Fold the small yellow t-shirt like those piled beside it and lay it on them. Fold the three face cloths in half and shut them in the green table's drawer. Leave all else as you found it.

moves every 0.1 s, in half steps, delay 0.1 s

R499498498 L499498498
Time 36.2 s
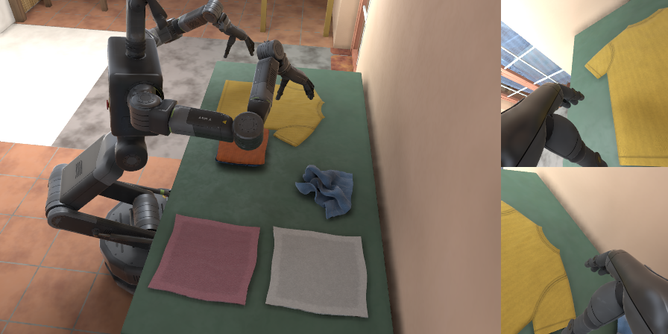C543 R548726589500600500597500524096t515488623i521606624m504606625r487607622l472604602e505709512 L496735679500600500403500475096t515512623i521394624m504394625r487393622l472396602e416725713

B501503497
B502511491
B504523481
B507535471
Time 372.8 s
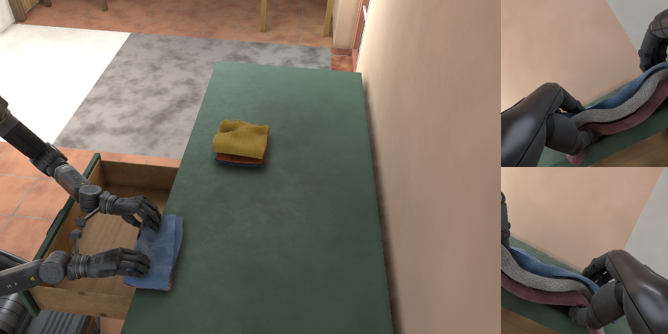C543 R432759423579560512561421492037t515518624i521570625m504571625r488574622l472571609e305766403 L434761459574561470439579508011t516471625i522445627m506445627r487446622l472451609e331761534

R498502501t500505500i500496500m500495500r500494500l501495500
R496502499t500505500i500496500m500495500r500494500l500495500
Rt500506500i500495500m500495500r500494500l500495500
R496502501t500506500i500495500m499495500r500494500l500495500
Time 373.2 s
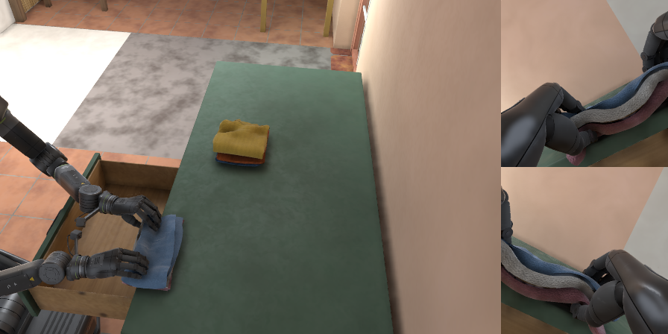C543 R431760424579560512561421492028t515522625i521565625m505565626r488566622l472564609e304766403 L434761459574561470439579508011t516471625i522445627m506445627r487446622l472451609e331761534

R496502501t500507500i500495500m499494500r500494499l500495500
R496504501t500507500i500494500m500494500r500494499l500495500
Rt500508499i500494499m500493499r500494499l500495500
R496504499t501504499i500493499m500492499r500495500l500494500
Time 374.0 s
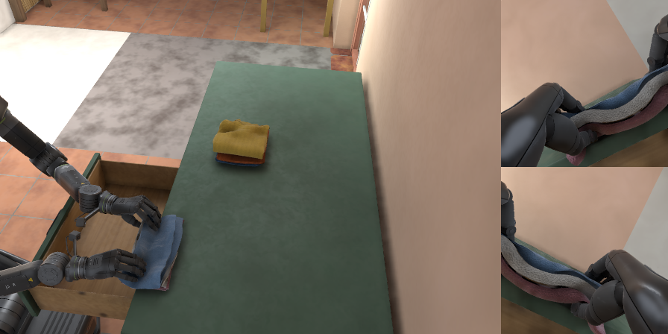C543 R430761424579560512561421493020t514523625i521557626m503559627r487556623l472551610e303766404 L434761459574561470439579508011t516471625i522445627m506445627r487446622l472451609e331761534

Rt501517496i500492497m501493498r501494498l501501500
Rt501507499i500496499m501497500r501497499l500500499
Rm500494500
Rt501517496i499490496m500496498r501496498l500501500
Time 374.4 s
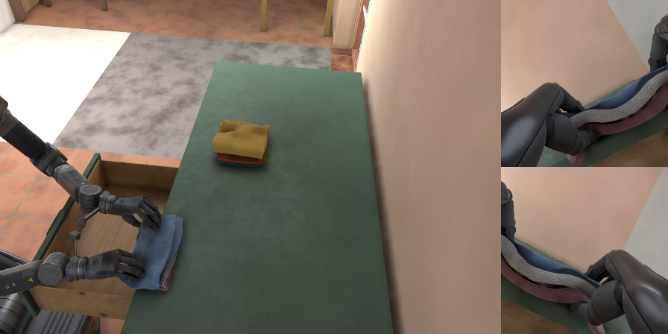C543 R430761424579560512561421493019t515523625i522557627m504557626r487555623l473549609e303766404 L434761459574561470439579508011t516471625i522445627m506445627r487446622l472451609e331761534

Rt503535488i498480492m500491496r501494497l500501500
Rt501522495i499488496m501494497r500493499l500499500
Rt504536486i498479491m501489495r501494497l500499500
Rt507549474i498471485m501485492r501491496
Rt501511498i499493498m500497499r501495498
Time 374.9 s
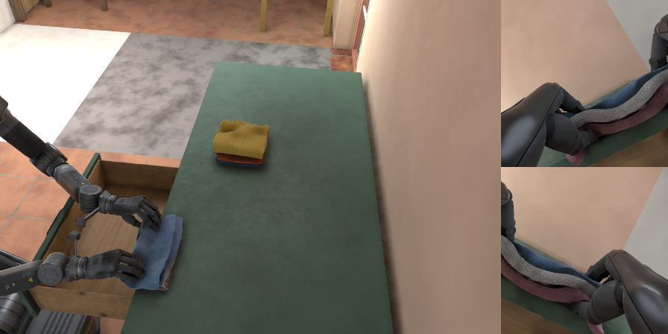C543 R430761424579560512561421493013t515527625i522555627m504556626r487554623l472549609e303766404 L434761459574561470439579508011t516471625i522445627m506445627r487446622l472451609e331761534

Rt503528491i498484494m501493497r501495498
Rt506544480i497474488m502488494r502493497
Rt500510499i499494498m500498499r501497499
Rt502526492i497485494m500493497r500495498
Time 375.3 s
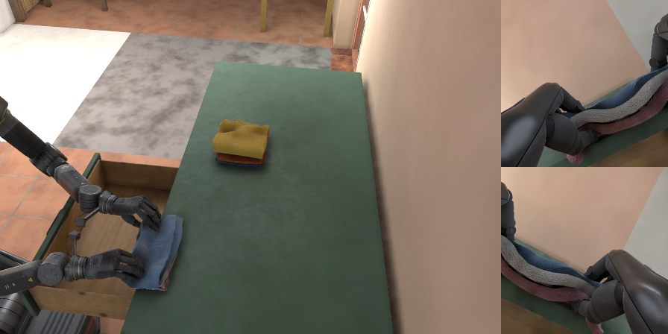C543 R430761424579560512561421493015t515526625i522556627m504557626r488554623l473550609e302766404 L434761459574561470439579508011t516471625i522445627m506445627r487446622l472451609e331761534

Rt505543481i497476489m501488494r501493497
Rt507553472i496469484m501485492r501491496l500499500
hold
Rm501485492
Rt502519495i499488496m502495498r501495498
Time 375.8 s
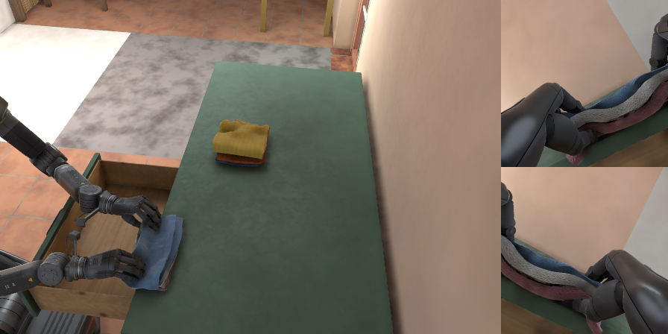C543 R430761424579560512561421493011t514530625i522556627m502557626r487554623l472549609e303766404 L434761459574561470439579508011t516471625i522445627m506445627r487446622l472451609e331761534

Rt504536486i498478491m502490496r501493497
Rt507550473i497469485m502485493r502491496 L500500500
R500502500t508552471i497467484m501484492 L500498500
R500500500t508551471
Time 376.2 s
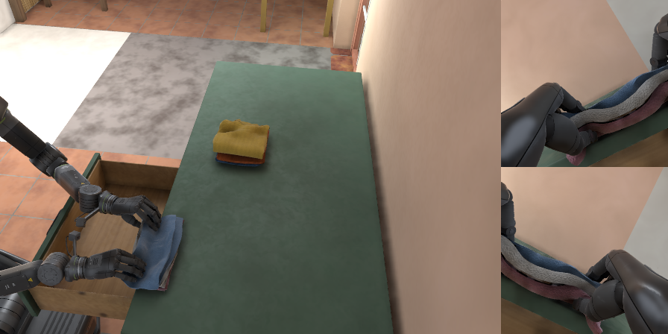C543 R430761424579560512561421493011t514530625i520556627m504557626r487554623l472549609e302766404 L434761459574561470439579508011t516471625i522445627m506445627r487446622l472451609e331761534

R498500501501502502500 L502496499500498500500
R498500501t508551471r501491496
R498500500m503484492 L500494500
R500488500 L500484500
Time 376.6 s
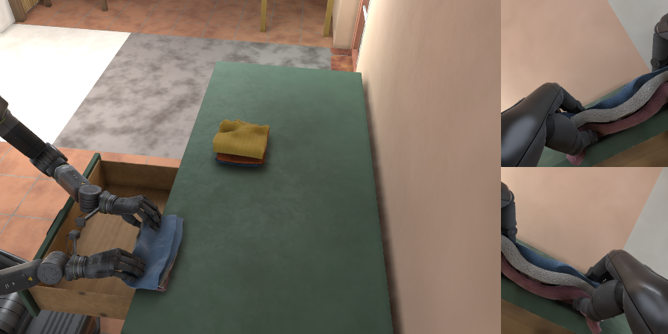C543 R430761424579560511561421492011t514530625i521556627m502556626r487554623l472549609e302766404 L435761459574561470439579508011t516471625i522445627m506445627r487447622l472451609e331761533

R500474500501500504500t508552471 L502472499500500502500
R500462498i497467484 L502462499499500504500
R500460498501500504500 L502458500r502507497
R502458500501500504500e520494476 L500458500500500502500
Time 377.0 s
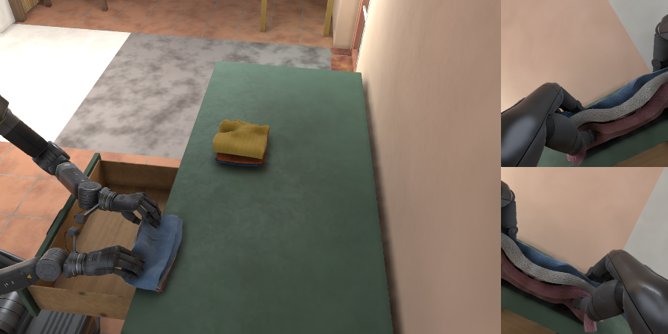C543 R430757424578561511562422492010t514530625i521556627m501555626r487553623l472549609e304766402 L435757459573562470437578508011t516471625i522445627m506445627r487447622l472451609e334759535

R502458500501500504500e522492477 L502458500500500502500
R502456500501502506500e528490472 L501456504501500504500
R499452504502500507500e531484464 L501452506500498508500
R498452508502500509500e538480456 L498452508501498511500
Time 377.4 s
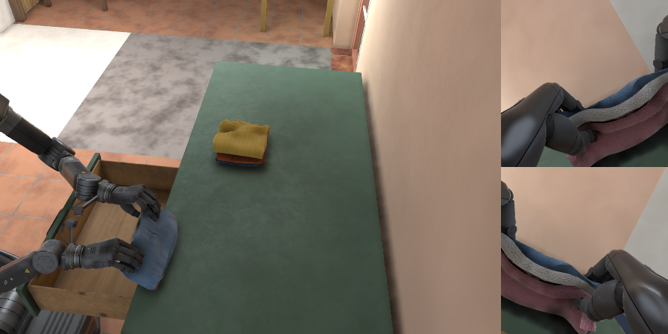C543 R431749424576564511565424492010t514530625i521556627m501555626r487553622l472549609e309764397 L435749459571563470436576508011t516471625i522445627m506445627r488448622l472451609e339756537

R496452507501500511500e542476457 L498452508502500509500
R496452507501500511500e543476467 L498452508502500509500
R498452508501500511500e539480483 L498452508500500508500
R493462513501500511500e532486497 L490462514500500510500
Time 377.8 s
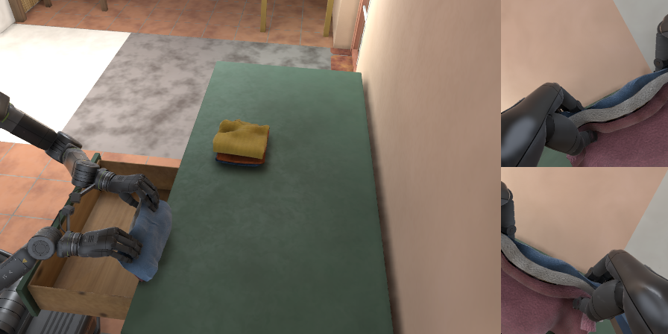C543 R430740425572569512570429491010t514530625i521556627m501554626r487552622l472549609e316760389 L435740461567568471431571509011t516471625i522445627m506445627r488448622l472451609e345752539

R484476523501500511500e523490497 L482476522501500511500
R479486528501500511500e518488492 L479486528501500511500
R477488527502500509500e518490494 L478488530501500511500
R477488525502500509500e515494506 L479488528501500511500
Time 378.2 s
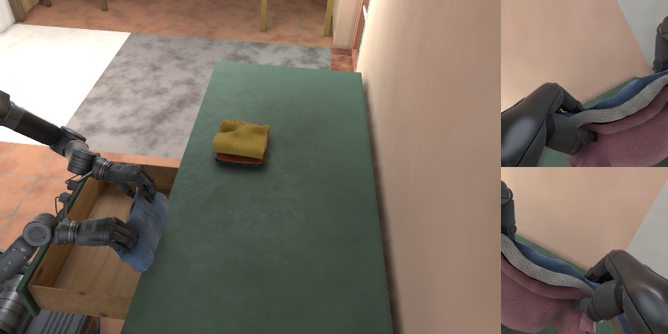C543 R428734430566574513575435490010t514530625i521556627m501554626r487552622l472549609e323757388 L432734466561574471425566509011t516471625i522445627m506446627r488448622l472451609e348748545

R479490528501500511500e517492504 L477490527502500509500
R479494526500500510500e517488496 L479496526500500508500
R479506526500500508500e511492497 L479506526500500508500
R480514524501500506500m504486493e501502506 L479514526500500508500
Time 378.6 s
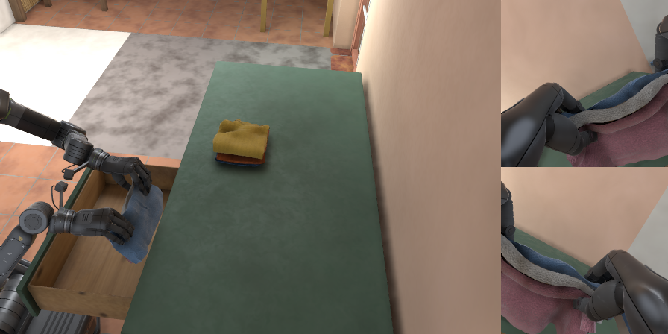C543 R424733435562577513578439490010t514530625i521555627m501554626r487552622l472549609e325756388 L428733470557577472422561510011t516471625i522445627m506446627r488448622l472451609e347746549

R479512526502500507500e499506514 L480514524501500506500
R479514526502500509500e502500509 L479514526502500507500
R482512524t507553470m499485492e507494496 L480512524502500507500
R486508515501500504500e509492490 L486506517
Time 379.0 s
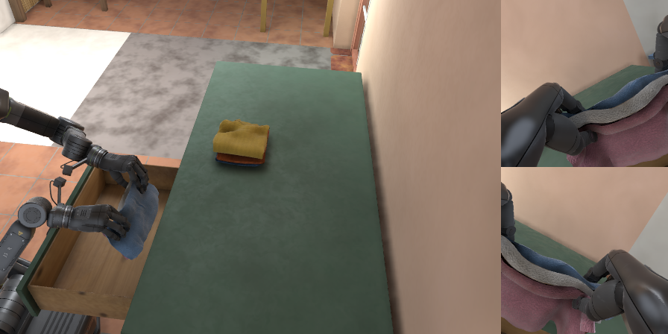C543 R419737441558581514582443489010t515529625i522555627m507554626r487552622l472549609e325756389 L424737476553580472418557510011t516472625i522445627m506446627r488448622l472451609e343746556

R492502506
L498500500500500502500
hold
L498498500
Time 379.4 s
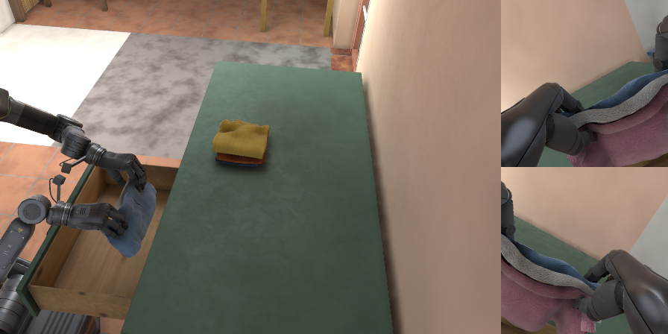C543 R418738442557581514582444489010t515529625i522555627m507554626r487552622l472549609e326755388 L423738478552581473418556510011t516472625i522446627m506446627r488448622l472451609e342746557

hold
hold
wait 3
R494520501 L494520501
R489542501498500500500 L489540503500500498500
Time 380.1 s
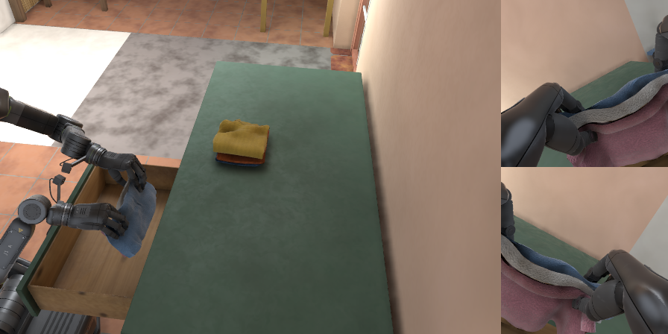C543 R418738442557581514582444489010t515529625i522555627m507554626r487552622l472549609e326755388 L423738478552581472418556510011t516472625i522446627m506446627r488448622l472451609e342746557

R485554502499500498500 L486554505
R485552502 L488552505500500498500e465514510
R489558501500500498500 L491558502499500498500e466514506
R496564499 L496562501
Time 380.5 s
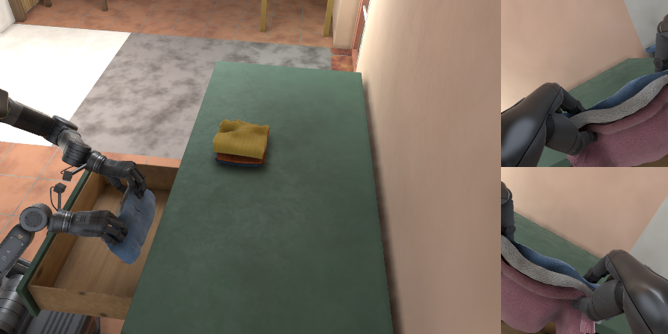C543 R416747443558580514581443490010t515529625i522555627m507554626r487552622l472549609e319759388 L421747479553581473418557510011t516472625i522445627m506446627r488448622l472451609e336749558

R499566498500500498500e467512498 L498566500499500498500
R500564498499500498500e471510499 L500564500
R504556499e481506502 L504556499
R511546499e490504506 L511546497
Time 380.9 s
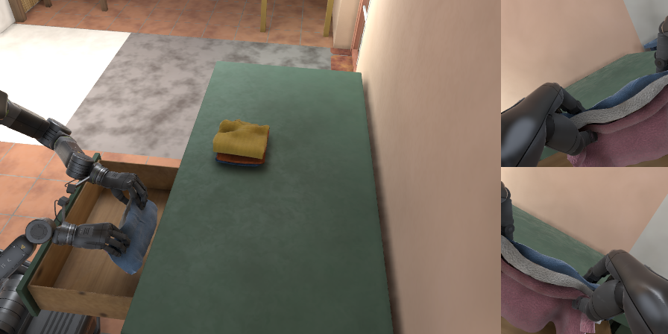C543 R416762443559579513581442490010t515529625i522555627m507554626r487552622l472549609e311762387 L421762479554579472419558510011t516471625i522445627m506446627r488448622l472451609e328753557

R516538496e497502505 L517538496
R517540496e500502508 L517540496
R517538496e500502508 L517538498
R515540498e500504510 L515540498
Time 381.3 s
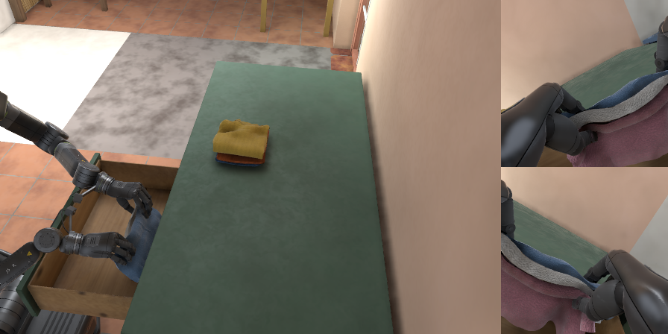C543 R419771442559579513581442490010t515529625i522555627m507554626r487552622l472549609e311762389 L424771478554579472419558510011t516471625i522445627m506446627r488448622l472451609e327755554

R511536497e498504510 L513536499
R504534499e494504509 L504534499
R492526500501500502500e489504503 L491526502
R477520501501500504500e484506500 L477520503501500502500
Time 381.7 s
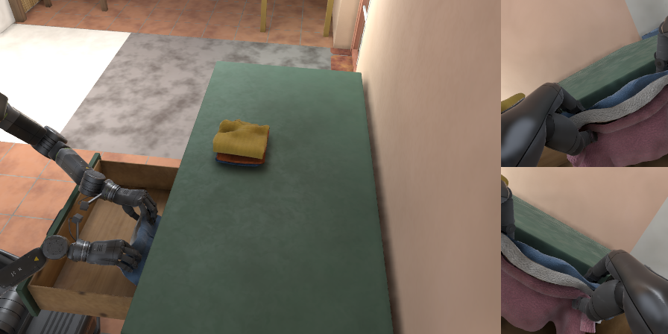C543 R421779442559579513581442490010t515529625i522555627m507554626r487552622l472549609e309763391 L426779478554579472419558510011t516471625i522445627m506446627r488448622l472451609e325757551

R470514503501500504500e480506497 L470514503501500504500
R468514503501502504500e478504497 L468514503501500506500
R470516503501502504500e480504499 L470514503501498506500
R470516503501500506500e480504497 L470516503501500506500
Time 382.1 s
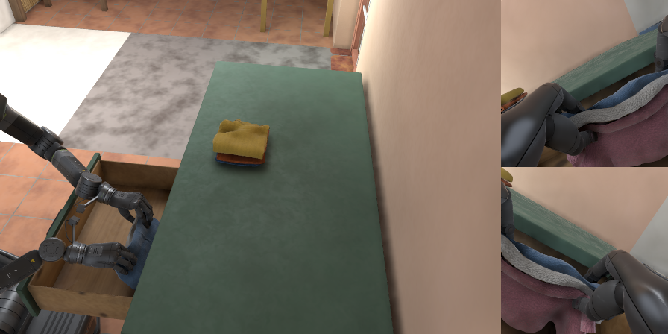C543 R416782443557581513582444489010t515529625i522555627m507554626r487552622l472549609e305764390 L420782479552581472418556510011t516472625i522445627m506446627r488448622l472451609e321758553

R470518503502500509500 L472518504502500509500
R473518502501500511500 L472518504501500511500
R473520502501500513500 L471520501501500511500
R473520502501500513500 L473520502501500513500
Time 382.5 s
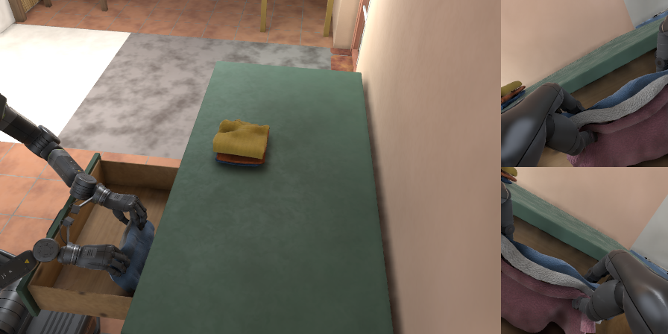C543 R410786443552584514585449489010t515529626i522555627m507554626r487552622l472549609e302765389 L414786480547584473415551510011t516472625i522446627m506446627r488448622l472451609e318758555

R472520504503500513500 L472520504503500513500
R472518504503500513500 L472518504503500513500
R472520504501500513500 L473520502501500513500
R475518502501500513500 L477518503501500513500
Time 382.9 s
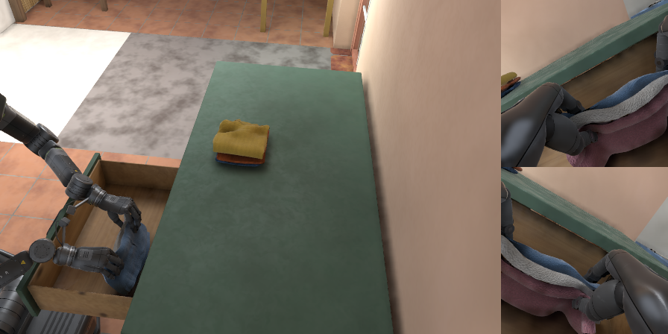C543 R405790444546587515589455489010t515529626i522555627m507554626r487551622l472549609e300765389 L409790481541587474411545511011t516472625i522446627m506446627r488448621l472451609e317757556

R477518503501500513500 L477518503501500513500
R479516501501500513500 L477516503501500513500
R477518503503500513500 L477516501501500513500
R477516503503500513500 L479516503503500513500
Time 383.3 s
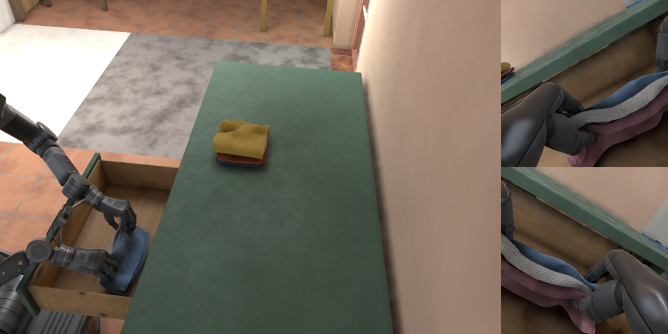C543 R399795445538591516592463488010t515529626i521555627m507554626r487551622l472549609e297765389 L403795481533591474408537511011t516472625i522446627m506446627r488449621l472451609e315757558

R479514501501500513500 L479514501503500511500t506447471e504494509
R481512502501500511500i496468484 L479512501501500511500
R481512502501500511500t507554470e500498492 L481510502501500511500i496531484m499517491
R481510502501500511500 L481510502501500511500
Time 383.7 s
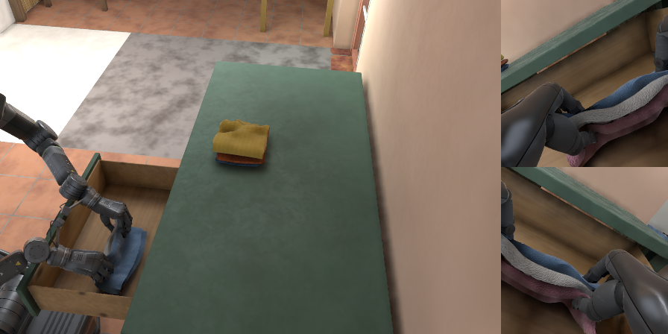C543 R394798445531593517595470488010t515529626i522554627m507554625r487551622l472549609e296765388 L399798482526593476405530512011t516472625i522446627m506447627r488449621l472451609e315756560

R490506500m498486493 L487506501
R496502501501500504500 L496502501501500504500
L500500500m500517491
hold
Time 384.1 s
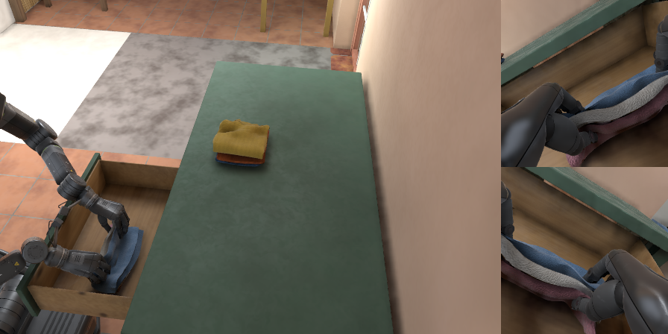C543 R392799446528594517596474488010t515528626i522554627m507554625r487551622l472549609e296765387 L397799482523594476404526512011t516472625i522446627m505447627r488449621l472451609e315755560

hold
Li496531484m502517491
hold
L502500499
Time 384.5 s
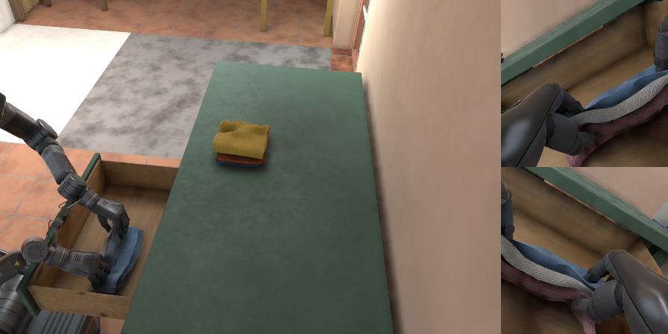C543 R392799446528594517596474488010t515528626i522554627m507554625r487551622l472549609e296765387 L397799482523594476404526512011t516473626i521447626m503447627r488449621l472451609e315755560

hold
hold
L500500498
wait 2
R494504499501500504500 L494502501499500504500
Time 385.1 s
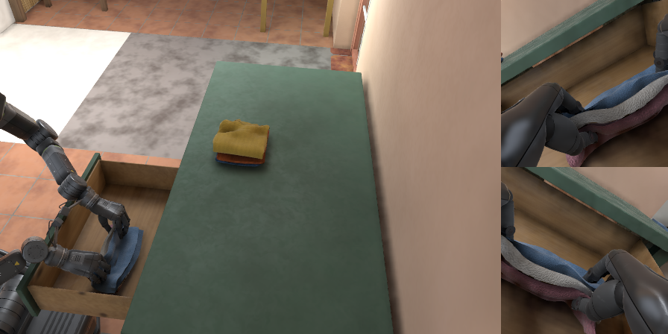C543 R392799446528594517596474488010t515528626i522554627m507554625r487551622l472549609e296765387 L397799482523595476404526512011t516473626i522447626m504447627r488449621l472451609e315756560

R488506499502500509500 L489504501500500508500
R485508501501500511500 L485506502502500509500
R485506501501500511500 L485504502502500509500m501517491
R485508501501500511500 L483506502501500511500
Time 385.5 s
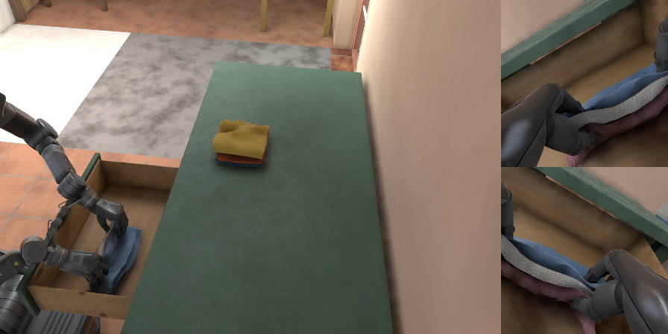C543 R390800446524595518597478488010t515528626i522554627m507554625r487551621l472549609e296765387 L395800482519595477403522512011t516473626i522447626m504447627r488449621l472451609e316755561

R485508501502500509500 L485506501500500510500
L492504500501500506500
R496502499501500504500
hold
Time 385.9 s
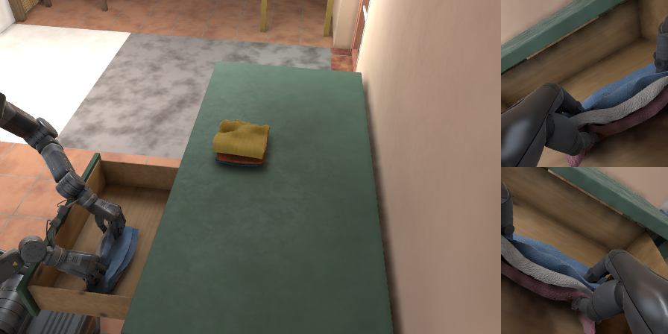C543 R388801446520596518598482488011t515528626i522554627m507553625r487551621l472549609e295765387 L392801483515596477402518512011t516473626i522448626m505448627r488449621l472451609e315755561

hold
hold
R498504500501502504500t506551474i496474487m498489494r501497498l499503501 L496502501501500504500t505449475i497526487m500513492r500502499l500497501
R494504501501502506500t503529489i498495497m498501498r500508500l498510502 L493504502501500506500t502470489i499507496m499499497r499491501l498488502
R492504500502500507500t500501498i499515500m498515500r500520501l498522501 L491502504500498508500t500498498i500486500m500487500r500479501l499477501
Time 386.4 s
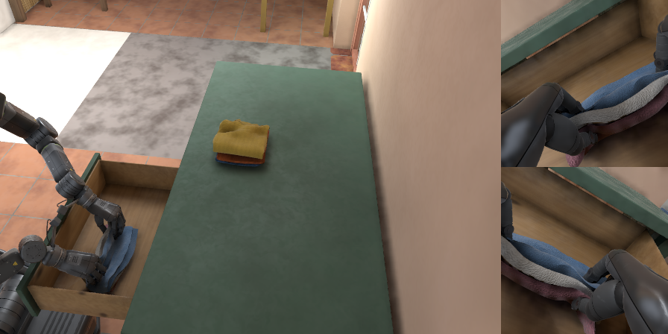C543 R387801446519596519598484487011t515528626i522554627m507554625r488552621l472550610e295765387 L392801483514596477402517513011t515474626i521447626m503447626r488448621l472450610e315755561

R490502498502500507500t500490498i499519499m498520500r500517500l501525499 L493500504502498509500t500508499i500479499m501483499r501483500l500476500
R491500496501500506500t499486499i499520498m498518500r500519500 L493498504502500507500t499511499i499480498m502483499r501488499l502484499
R493498496501500506500t500487499i500514497m498514500r500514499l502508499 L493498502501500506500t499511499i499484497m501484498r501487499l502493499
R493498496501500506500i500504499m498509500r500511499l501503500 L493498502501500506500i500495499m502487498r500492500l501497499
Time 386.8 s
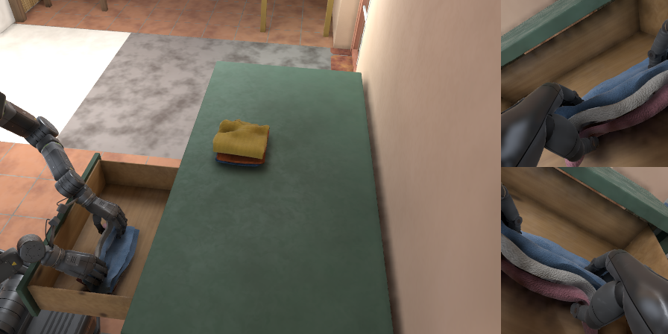C543 R385801446515597519598487487041t515519624i521576626m504575625r487574622l472576609e295765387 L390801484509597478401512512039t515481624i521425625m504428625r488429621l472425610e316754562

R493498496501500506500t500499500i500498500 L493498502501500506500t500501500i500501500m500497500r499496500
R493498496501500506500t500502501r500502500 L493496502501500504500t500498500i500504501m499503501r499501501
R493498496501500506500t500503501m500500501r500496501 L491498504501500506500
R491498496501500506500i500499500m500498500r500495501 L491498504501500506500t500498500r500502500
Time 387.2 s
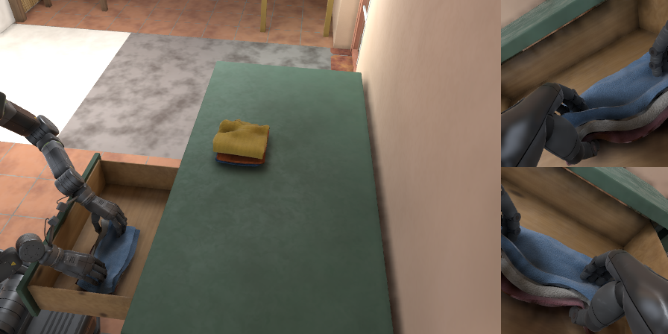C543 R383801446511598520599492487047t515516624i521576625m503581625r487582621l473578610e295765386 L388801484506597478401508512045t515483624i521424625m504422625r487423622l472423609e316753563

R490498498501500506500m500497500r500495501 L493498504501500506500m500502500
R490500498502500507500m500496500r500496500 L493498502501500506500
R490500498502500507500m501496500 L493498504
R491498496m501496500 L491498504501500504500
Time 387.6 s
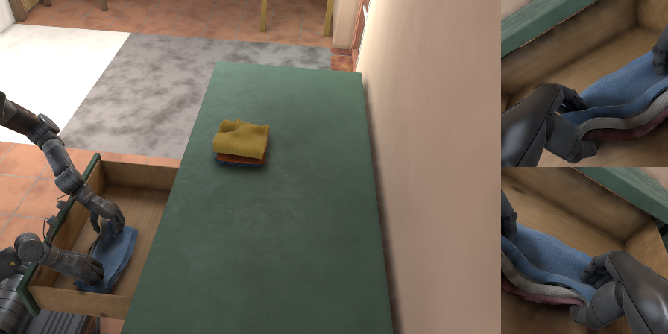C543 R381801445507598520599496487044t515518625i521576625m503579625r488576622l473578610e295765386 L386801485501598479401504512043t515482624i521425625m504424625r488424621l472423609e316753564

R490498498501500506500m500496500r500498500 L491498504501500506500
R490500498501500506500m500497500 L491498502501500506500
R492498498501500506500m500497500r500499500 L493498502501500506500
R493492496501500506500 L495490505502500507500
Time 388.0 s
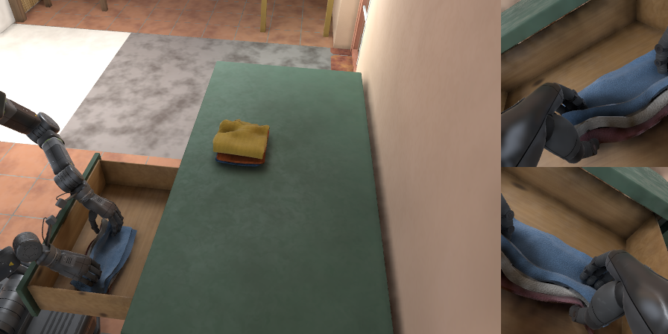C543 R379801445503598521599500488043t515518625i521576625m504576625r488574622l473578610e295764385 L384801486498598479401500512042t515482624i521425625m504425625r488424621l472423609e317752565

R495484495501500506500r500501500 L497482505502500507500
R496478493502500507500 L499478506501500506500e518486511
R496476493502500509500r500501500 L499478506501500506500
R499474494m500501500 L499476504501500506500
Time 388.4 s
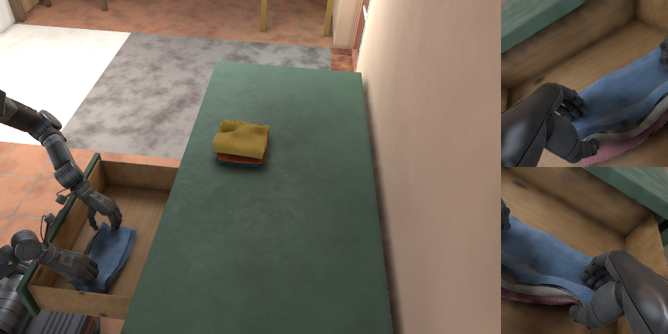C543 R377797444497598522599505488042t515518625i521576625m504574625r488575622l473578610e296764384 L383797488493598480401495512042t515482624i521425625m504425625r488424621l472423609e319749567

R503472497 L502472500
R503474497e514496495 L504472501
R503474497m500501500e514496495 L504474501
R503482497e509498496 L502482500
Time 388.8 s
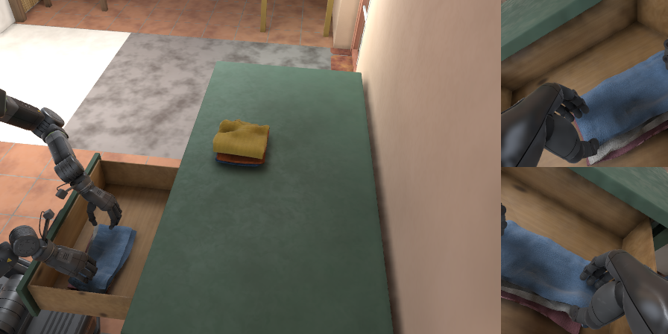C543 R377793443497598522599506488042t515518625i521576625m504575625r488575622l473578610e298764384 L383792488491598480401494512042t515482624i521425625m504425625r488424621l472423609e321748568

Re502500499
hold
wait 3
R501474496499490498500 L502488507501510496500
R502448492497482495500 L505478514501520494500
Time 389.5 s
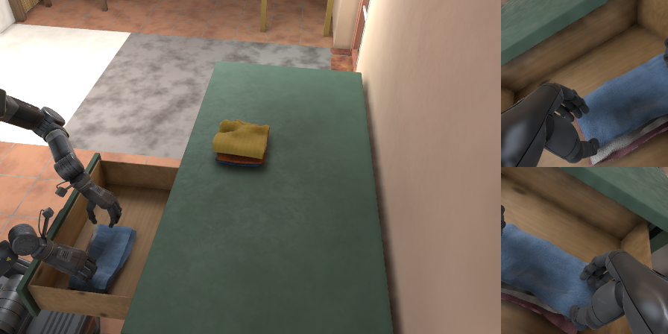C543 R378791443497598522599506488042t515518625i521576625m504575625r488575622l473578610e299763383 L383791488491598480401494513042t515482624i521425625m504425625r488424621l472423609e322747569

R502434490496476493500 L508470516502526492500
R502434490497474495500 L508470516501526494500
R502436490497474495500 L508470516501524494500
R503438488497474495500 L508472518501524494500
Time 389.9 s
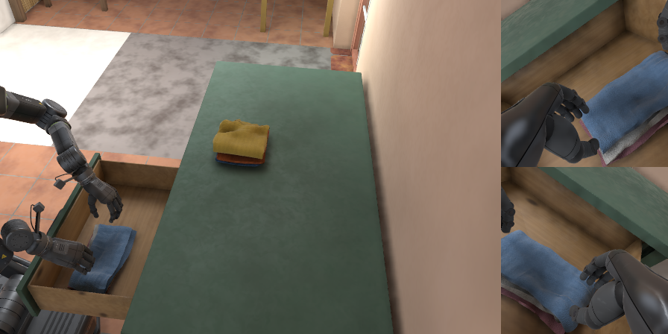C543 R378778441497598519600502505042t515518625i521576625m504575625r488575622l473578610e305760377 L385785492493598483404498530042t515482624i521425625m504425625r488424621l472423609e324740576

R502452476497472497500 L507476522501528494500
R501466463497470497500 L507480529499528496500
R501476455497468497500 L508482533497528495500
R500480457496468499500 L510482533497528497500
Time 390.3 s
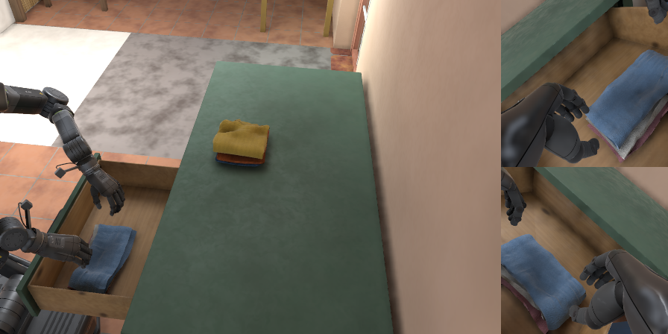C543 R378770437497599516598500522042t515518625i521576625m504575625r488575622l473578610e309756370 L386781496493599484411501545042t515482624i521425625m504425625r488424621l472423609e325733582

R502478457496468499500 L511484531497530497500
R502478457498466500500 L511482531497530497500
R501478455499466498500 L510482533497528497500
R501480455497468497500 L508482533497528497500
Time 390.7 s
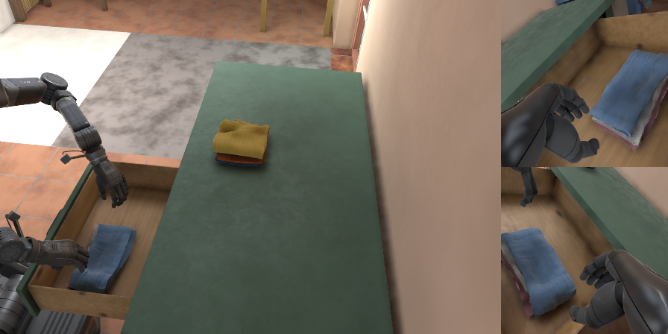C543 R379765427494599512588500547042t515518625i521576625m504575625r488575622l473578610e309746357 L388778504492598483423505564042t515482624i521425625m504425625r488424621l472423609e326720589

R500480457497468497500 L508482533497528495500
R500478457496468499500 L508482533497528495500
R501478455496468499500 L510482533497530497500
R500480459496470499500 L509482529497528497500
